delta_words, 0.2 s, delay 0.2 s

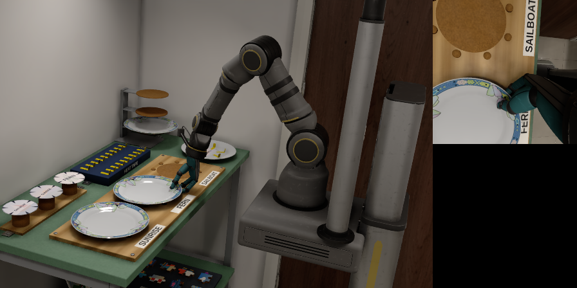R -73 712 1561, -71 62 -33, 56 79 26, 0, tips 10 36 104, 17 46 105, 0 45 106. Base. Camera 731, 3 34 94, 100 -8 0

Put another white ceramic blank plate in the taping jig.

R right 2 up 4 open 4t500497499i500504499m501504500 B500500500
